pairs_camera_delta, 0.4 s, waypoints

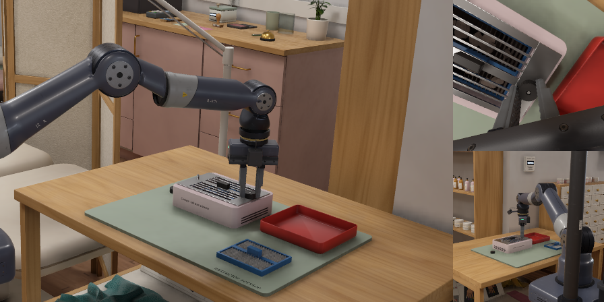R 54 94 1743, -6 95 31, 99 3 10, 24. Camera 688, 6 -95 -30

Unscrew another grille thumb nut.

position x=-1 y=+0 z=-1 rotation rx=+3.3 ry=-49.2 rz=-16.2 grip=-24
